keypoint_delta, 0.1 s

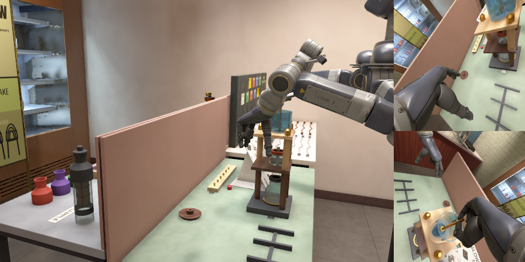R 317 134 1162, -8 100 0, -94 -7 -33, 0, tips 18 36 106, 19 54 108, 6 45 64, -10 42 57, -22 42 52. L 176 236 881, 0 100 0, 48 0 -87, 96, tips 15 10 124, 24 -103 125, 6 -103 125, -10 -40 66, -21 -39 60. Base. Camera 559, 0 21 98, 100 -1 0

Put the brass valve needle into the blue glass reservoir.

R500503499t501504499i501496497m500500500r500499500l500500500 L500500500t500500500i500500500m500500500r500500500l500500500 B500500500
